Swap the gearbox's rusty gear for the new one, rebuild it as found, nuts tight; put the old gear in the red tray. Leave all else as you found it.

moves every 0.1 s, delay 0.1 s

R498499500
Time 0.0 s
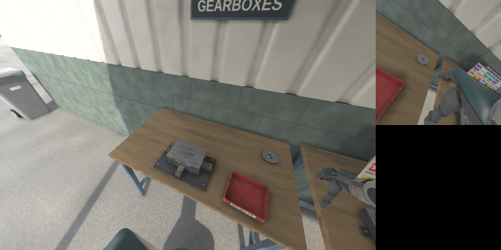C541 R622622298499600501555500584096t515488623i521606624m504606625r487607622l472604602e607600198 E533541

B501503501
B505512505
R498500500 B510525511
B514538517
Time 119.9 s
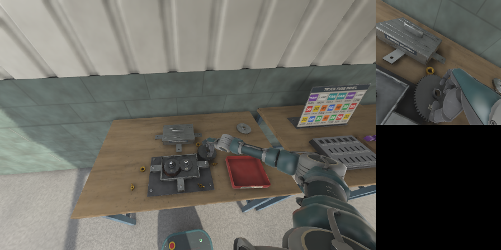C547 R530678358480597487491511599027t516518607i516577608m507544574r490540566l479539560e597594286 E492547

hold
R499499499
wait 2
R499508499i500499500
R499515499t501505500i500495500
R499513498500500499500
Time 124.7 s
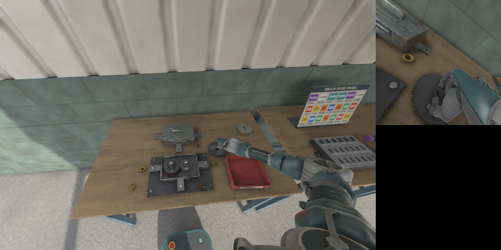C547 R549685365491600501492498600014t519526607i517566609m507545563r490543555l478542550e599595282 E492547

Rt500498500
Rt500498500i500502500
Rt500498500i500502500
Rt499495500i499507499m500500502r500499502l500499501
R500497498t497492500i499509499m500499506l501497503
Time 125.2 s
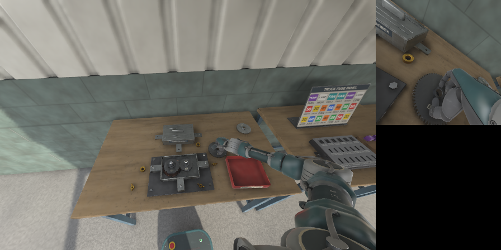C547 R549685365491600501492498600019t519523608i517569609m507545563r490543556l478542550e599595282 E492547

R498492498t497495499i499507499r500499505l500499504
R488480494t499498499i500503499m500500506r500499504l500499503
R477470489t500500499i500500499m500500506r500499507l500500506
R465470483
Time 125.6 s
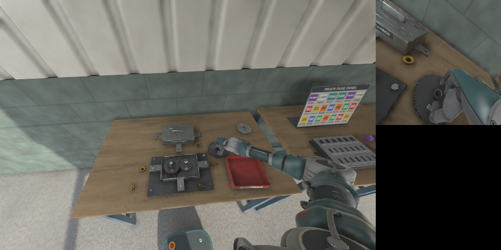C547 R546679363491600501492498600028t516517607i516577608m507544570r490541561l478540555e601593281 E492547

R456477479r500500504e496501504
R451482477e491506507
R450485478r500500501e487510508
R450488477e483514509
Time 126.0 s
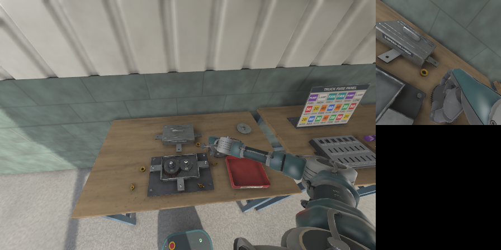C547 R528670355491600501492498600028t516517606i516577607m507544574r490541565l478539559e597595284 E492547

R450489476e480515510
R450490476e477517511
R450492476e473518511
R450494476e469519511
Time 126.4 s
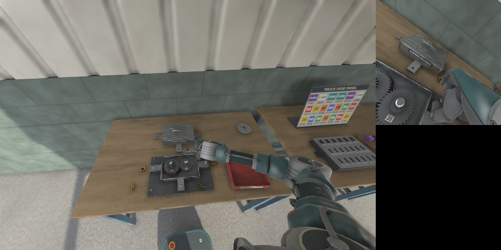C547 R507665345491600501492498600028t516517606i516577607m507544574r490541566l478539559e587603288 E492547

R449496476e466519511
R449499476e462519510
R452501477e461518507
R462506481e468515503
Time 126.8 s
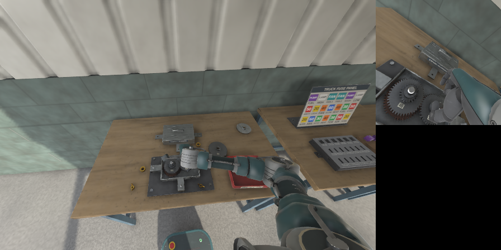C547 R485664335491600501492498600028t516517606i516577607m507544574r490541566l478539559e572611292 E492547

R474510487
R487508493
hold
R499500499
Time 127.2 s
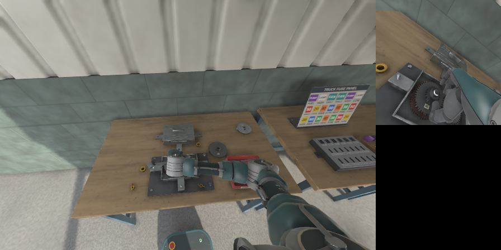C547 R476667331491600501492498600028t516517606i516577607m507544574r490540566l478539559e566614292 E492547

hold
hold
R499499499
hold
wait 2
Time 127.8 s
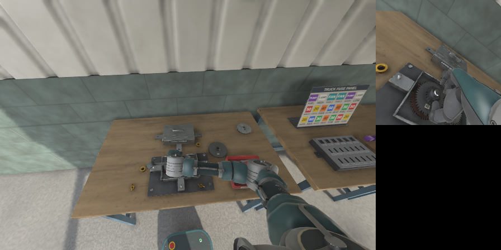C547 R476667331491600501492499600028t516517606i516577607m507544574r490540566l478539559e566614292 E492547

R499508498t500505500i500495500
R498515498
R498514498i500495500
R499507499i501495500
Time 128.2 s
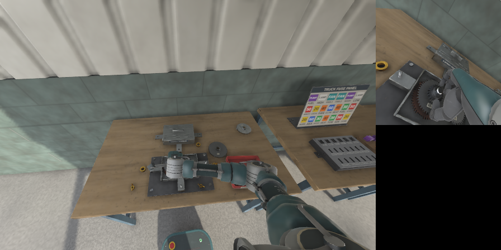C547 R476672331491600501492499600021t516522606i517572607m507544574r490540566l478539559e565616291 E492547

R500503499t501501500i501495500
Ri501495500
Rt500501499i501496498
Rt500511497i502488494m500500498r500500497l501500498
Rt502520493i504481489m500500497
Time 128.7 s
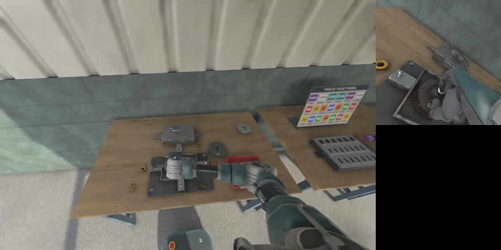C547 R476672331491600501492498600017t517523606i518568607m507544573r490540566l478539559e565616291 E492547

Rt502520493i504480489m500500497l501500497
Rt502522491i503477487m500500497r500500497
R498500497t504522491i502476487m500500497l500500498
R499498498t503522490m500500497r500500497l500500498
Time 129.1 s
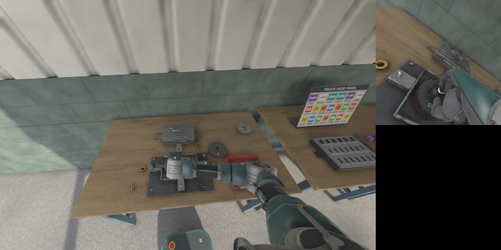C547 R476672331491600501492498600014t516527606i517567607m507544569r491540561l479540556e565616291 E492547

R499494498m500500497r499500497l500501498
R499487498
R498480498t503522488i505476485m500500497r500501497l500501498
R498477498e502492508
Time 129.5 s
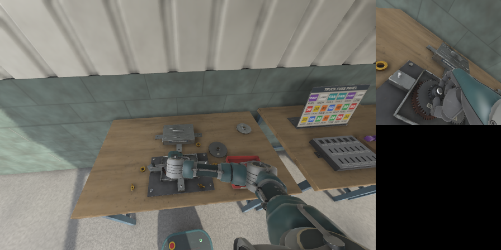C547 R476669331491600501492499600014t517526607i517567608m507544566r490540559l479540554e565615291 E492547

R498477499e500491509
R492481505m500501498r500501499l500501498
R486487514t502519490i504480488r499501499
R477498525t501515493i502484491m500501498r499501498l500501498
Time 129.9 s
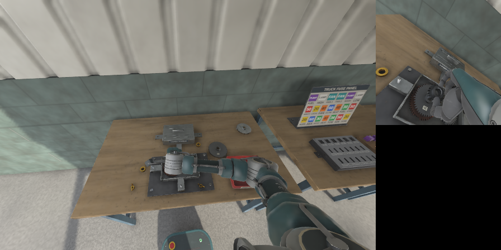C547 R474661333491600501492499600014t517526607i518566608m507544563r490542557l478541551e563612296 E492547

R470511534t501512494i503486493l500501499
R466520536t501515493i503484491r500501499e461500510
R467524536t501517491i504482489e459498509
R469527535t501520490i504480488m500500501l500500501e457498506
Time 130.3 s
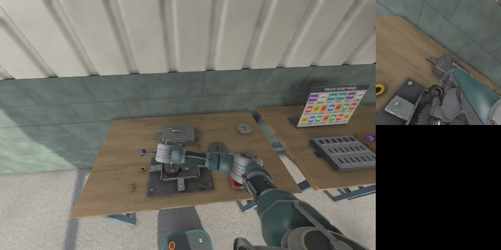C547 R461666347491600500492499600015t518526607i517566608m507545562r490543555l478542550e547612299 E492547

R471529533t502522488i505478486e455498503
R475530527t503523488i503476485
R480529520
R489523511i505477485
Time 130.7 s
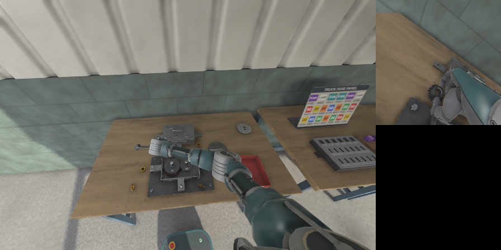C547 R450679360492600500492499600015t517526607i517566608m507545563r490543555l478542551e529612299 E492547

R496515503
R501510499
R501507498
hold
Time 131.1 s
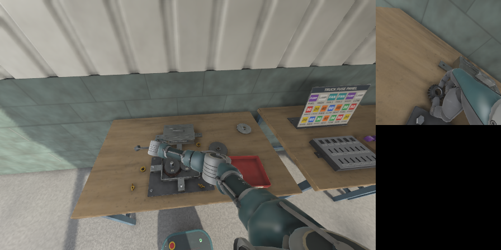C547 R448685362491600501492498600015t518526607i518566608m507545563r490543555l478542551e526612298 E492547

hold
R500504498t501518492i504481490
Rt500506498i501493498
R500504498t500499500i498500500
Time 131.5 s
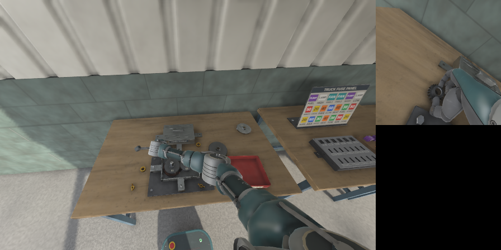C547 R448685362491600501492498600014t518526607i525566609m507545563r490543555l478542551e525613298 E492547

Rt501498500i493501499
Rt501497501i498502500
Rt501497501i499503500
R501500498t500493501i498507500m500499502r500499502l500499501
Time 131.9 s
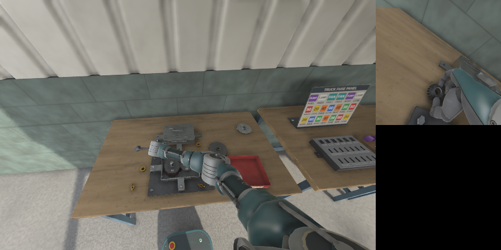C547 R448685362491600501492498600017t517525606i519568608m507545563r490543555l478542551e525612298 E492547

R502494497t498489502i497511500m500499506r500497503l500499503
R508478494t497490501m500498507r500499505l501499504
R515462490t499497499i499503499m500499507r500499504l501498506e533494510
R527460483t500502499m499500506r500500506l501499503e545494509
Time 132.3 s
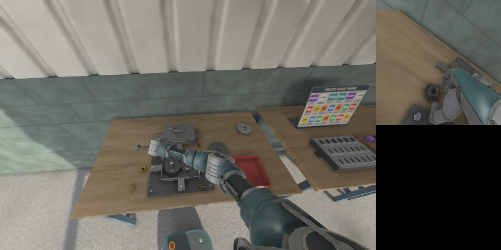C547 R452677360491600501492498600031t516514607i516578608m507543570r490541560l478541555e534612300 E492547

R537466477i500498500e551497503
R543474473r500500504l500500502e554499497
R545480471m500500501e553498493
R547486470e552497489
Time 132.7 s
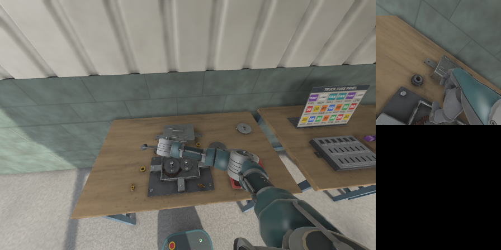C547 R469665350491600501492498600028t516517607i516576608m506543574r490540565l478540558e556611299 E492547

R548490470e551495485
R548495470l501499501e550494481
R546501470e547493479
R538511475e538495479
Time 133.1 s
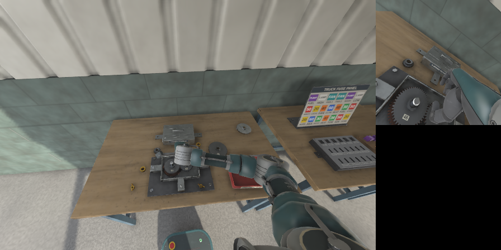C547 R489663337491600501492498600028t516517607i516576608m506543574r490540566l479539559e577609291 E492547

R528519482e526498482
R514520490
R504516496
R499511499
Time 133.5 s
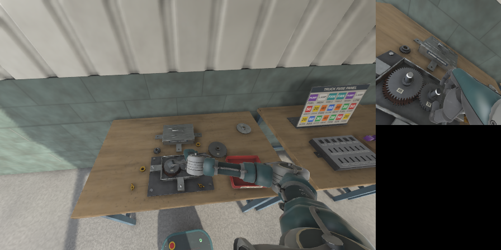C547 R497670333491600501492498600028t516517607i516576608m506543574r490540566l479539559e583609286 E492547

R499507499
R499503498
hold
R499500499
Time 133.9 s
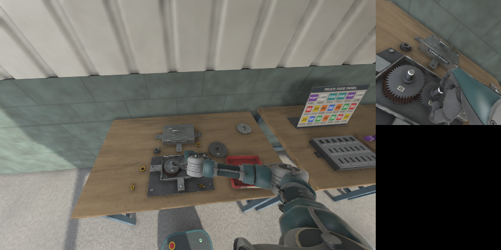C547 R497672333491600501492499600028t516517607i516576608m506543574r490540566l479539559e583610286 E492547

hold
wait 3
R498507499t501506500i501495500
R498514499
R498513498i501495500
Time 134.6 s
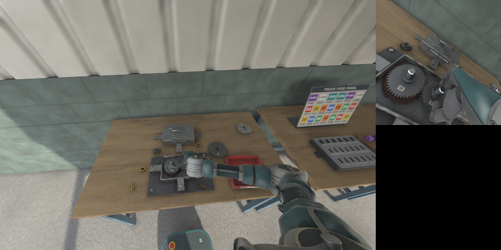C547 R496675333491600501492499600022t516521607i517573608m506543574r490540566l479539559e582611285 E492547

R499507498i500495500
R499503499i500495500
Ri499500500
Rt500503500i500501500
Rt500504500
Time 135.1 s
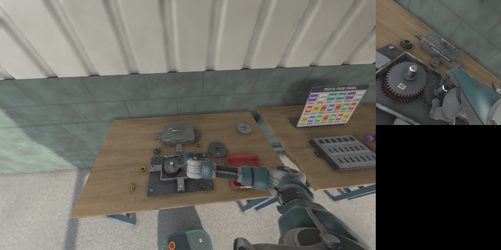C547 R496677333491600501492499600018t517523606i517570608m506543574r490540566l479539559e582612285 E492547

Rt500505500
hold
Rt500499500i500499500
Rt501507497i502490496m500500499r500500499l500500499
Rt502516493i504482491m500500497r500500497l500500497
Rt503523489i505478487l501500497
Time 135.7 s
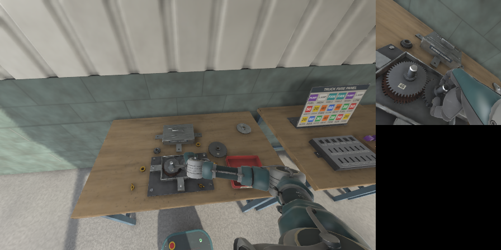C547 R496677333491600501492499600014t517527605i518568607m506543573r490540565l479539558e582612285 E492547

R498497498i504479488m500500497r500500497
R498493498t503524489i504477488m500500497r500500497l501501498
R498485499m500500497l501501498
R498478499i505477487m500500497r500500497l500500498e504491506
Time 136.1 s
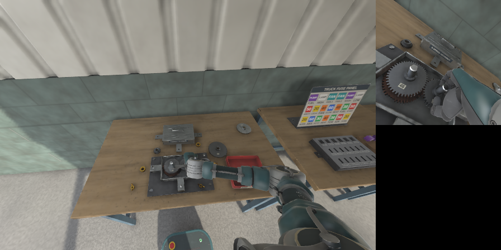C547 R496676332491600500492499600013t517528607i518568608m506543570r490540561l479540556e582611284 E492547

R498474499t504524487m500500497r500500497l500500498
R498474499
R498474499m501500497r500501497l500501498
R499475500
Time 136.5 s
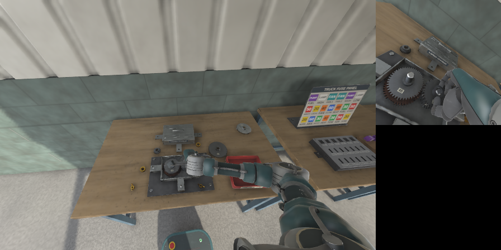C547 R496667332491600501492499600013t516528607i517568608m506544566r490540559l479540553e584608287 E492547

R504478506
R510484514m500501498r499501499l500501499
R519493525
R525502535e513484502
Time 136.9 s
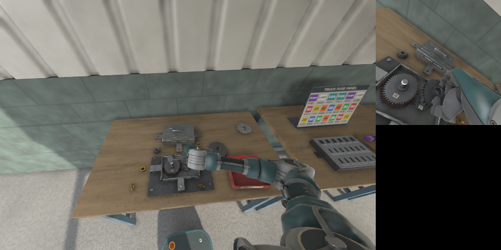C547 R499659337491600501492499600013t517528607i517568608m507544563r490541557l478541551e587603288 E492547

R529508539r500502499e512485502
R529510539e509488502
R529511538e505491502
R529511538e502493503
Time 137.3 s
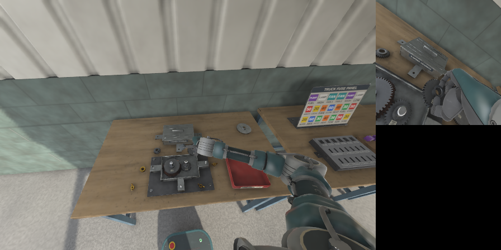C547 R511663354491600500492499600013t517528607i517568608m507545563r490543556l478542551e590598289 E492547

R528512537e499495505
R528513537e496496508
R527514537e493497509
R528514537e490498510
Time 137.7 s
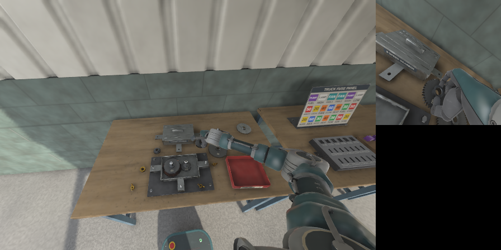C547 R524670371491600500492499600013t517528607i517568608m507545563r490543556l478542551e589597292 E492547

R528515537e486499513
R526516536
R523518531
R518518524
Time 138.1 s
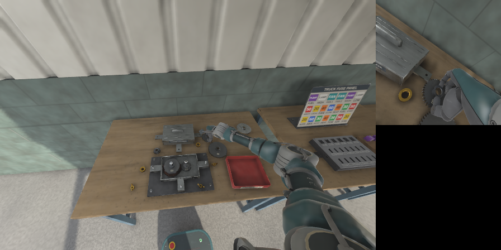C547 R536678387491600500492499600013t517528607i517568608m507545563r490543556l478542551e582597297 E492547

R510515513
R503511503
R499508497
R499505497
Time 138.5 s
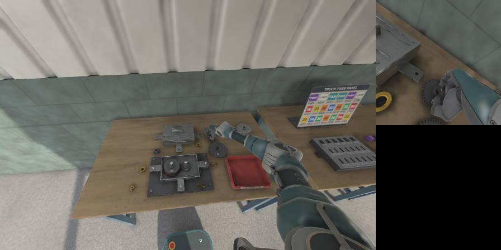C547 R540684392491600501492499600013t517528607i517568608m507545563r490543556l478542551e577599299 E492547

hold
hold
R499500498
hold
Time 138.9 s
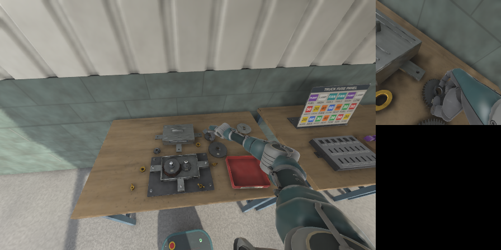C547 R540685392491600501492498600013t517528607i517568608m507545563r490543556l478542551e576599299 E492547

R499501498t503519491i504482490
Rt501507497i501493497
Rt500499500i499500500
Ri499501500
R499501498t499498500i500502500
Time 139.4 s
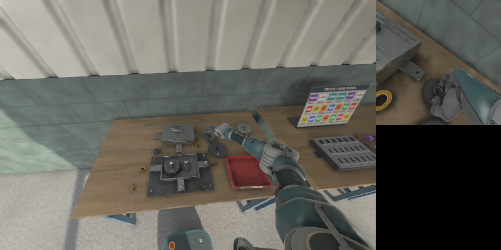C547 R540686392491600501492498600014t517527607i517569608m507545563r490543556l478542551e576599299 E492547

Rt499497500i499503500
Rt499493502i499506500m500500502r500499501l500499501
R500498497t498490502i499509500m500499506r500499502l500499504
R498493496t498489501i499508500m500498507r500498506l500499503
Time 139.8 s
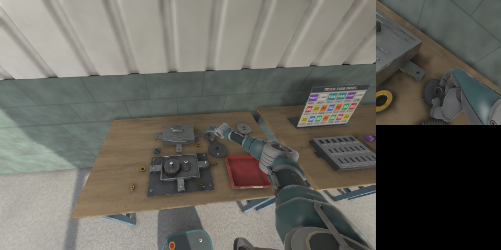C547 R540685392491600501492498600023t516521607i516575608m507544565r490542557l478541552e576599299 E492547

R491483489t498491499i500503499m500499507r500499504l501499506
R481473481t500498499i500499500m499500505r500499507l501499504
R473473473t501502499i500498500m499501504r500499505l501499504
R466478468r500499503l500500502e513497493
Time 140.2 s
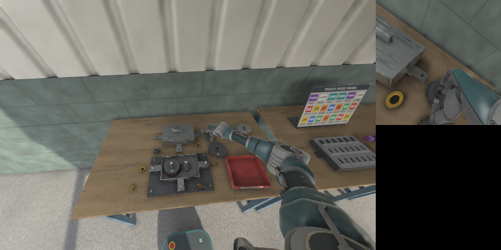C547 R533677385491600501492498600030t515515607i516577608m506543573r490541564l479539558e583597296 E492547

R463483466r500500502
R463485466t501501500r500500501l500500501
R463487465
R463487464
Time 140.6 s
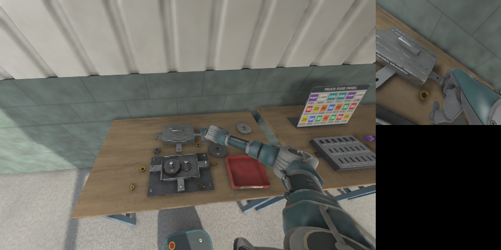C547 R518670371491600501492498600028t516517607i516577608m506544574r490540566l478539560e586599293 E492547

R463488464e494506500
R463489464e492506501
R462491465e488509502
R462492464e485512502
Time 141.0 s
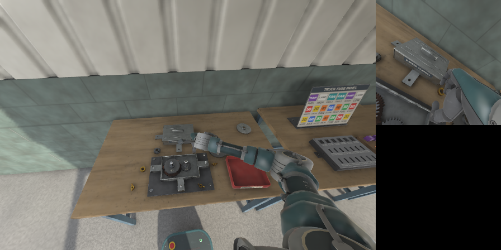C547 R502665356491600501492498600028t516517607i516577608m506544574r490540566l478539560e582602293 E492547

R462493464e482513502
R462495464e479514502
R462498464e476515501
R463502465e474516500
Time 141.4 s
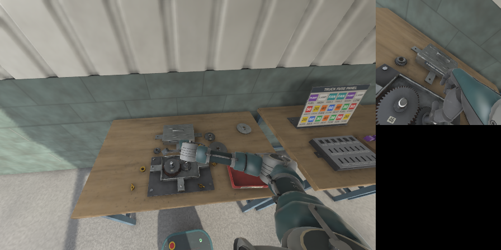C547 R486663341491600501492498600028t516517607i516577608m506544574r490540566l478539560e574608294 E492547

R469510470e476516497
R476517476e480515495
R487517487
R496515495
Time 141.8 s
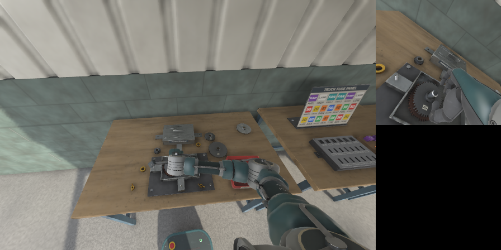C547 R476669331491600501492498600028t516517607i516577608m506544574r490540566l478539560e566615292 E492547

R500511499
R500507499
R499503499
R499501499
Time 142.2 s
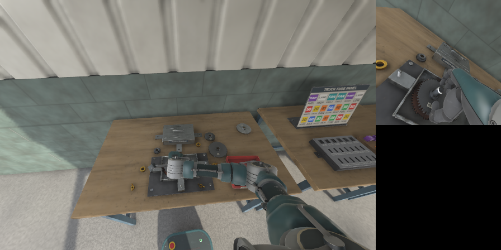C547 R476672331491600501492498600028t516517607i516577608m506544574r490540566l478539560e565616291 E492547

hold
hold
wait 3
R498507499t501505500i501495500
R498514498
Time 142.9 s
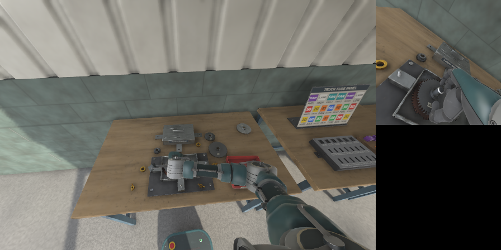C547 R476673331491600501492498600028t516517607i516577608m506544574r490540566l478539560e565616291 E492547

R498513498i500495500
R498507498t500502500i501495500
Ri501495500
Rt500501500i501495500
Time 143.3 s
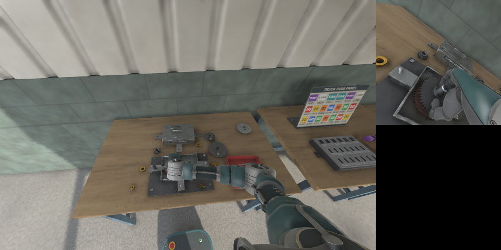C547 R476677331491600501492498600019t517522606i517570608m506544574r490540566l478539560e564617290 E492547

Rt499502499i500496498
Rt501512496i502488494m501500498r500500498l501500498
Rt502521492i504480489m501500497r500500497
Rt502522491i504479488m500500497l501500497
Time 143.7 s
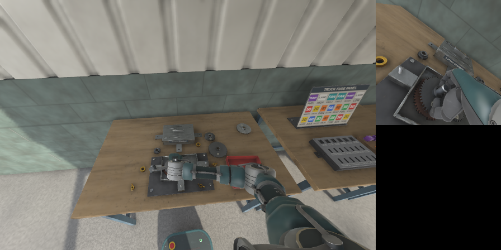C547 R476677331491600501492499600015t517525605i518567607m506544573r490540565l479539559e564617290 E492547

Rt502523491i503477487m500500497r500500497
Rt504523490i500476486m500500497r500500497l501500497
Rm500500497r500500497
Rm500500497r500500497l500500498
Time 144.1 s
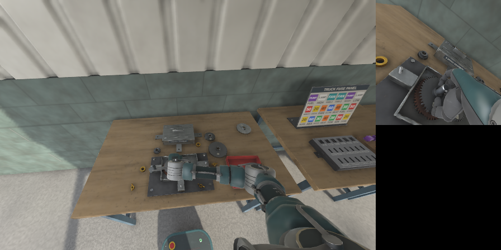C547 R476677331491600501492499600014t515527606i519567608m506544569r490540561l479539555e564617290 E492547

Rt505523489m500500497r500500497l500500498
hold
R499499498m500500497r500501498l500501498
R499495498
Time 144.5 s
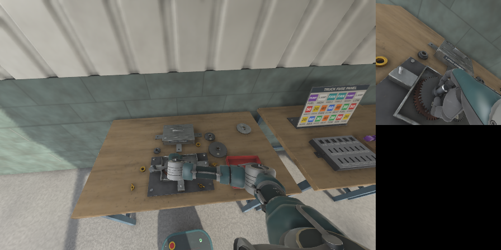C547 R476677331491600501492499600014t516527606i518567608m506544566r490540558l479539553e564617290 E492547

R498486499e501495506
R498477499t504523487m500501498r499501499l500501499e502492508
R498472498e502492507
R498470498501500500500e502492507
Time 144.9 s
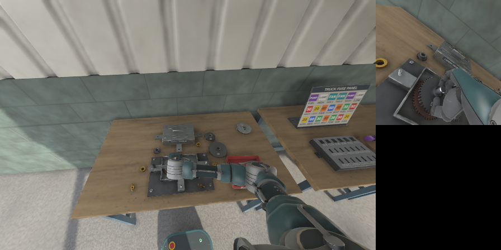C547 R476672330491600500492499600014t517527607i518567609m506545564r490541557l478541552e565615291 E492547

R497471499i504476484r500501499l500501499e501493507
R496472499e500493508
R488476498500498500500e493494509
R478482497500495500500e485496509
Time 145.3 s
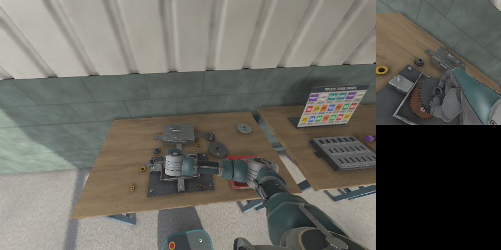C547 R475661330491600501492498600014t518527607i518567609m506545563r490542556l478542551e564613295 E492547

R463493496500492500500e473500509
R451503495501489500500e462503509
R445509493501488500500e458504507
R445510493500488500500e457502504
